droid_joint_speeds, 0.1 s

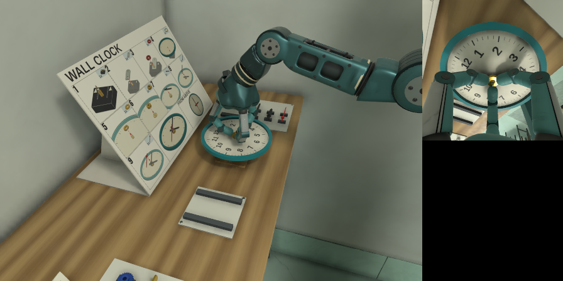R joints -48 21 81 9 -63 168, 396 369 911, 0 0 -100, -51 -86 0, 15, tips 0 -16 136, 14 8 136, -13 8 136. Torso joints 793. Base. Camera -207 576 1354, 79 -19 -58, -24 -97 -2

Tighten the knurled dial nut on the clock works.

[0.27, 0.10, -0.17, 1.33, -0.43, -2.12, 0.90, 0.000, -0.020, 0.010, 0.030, 0.010, 0.010, -0.030, 0.010, 0.010, 0.000, 0.000, 0.000, 0.00]
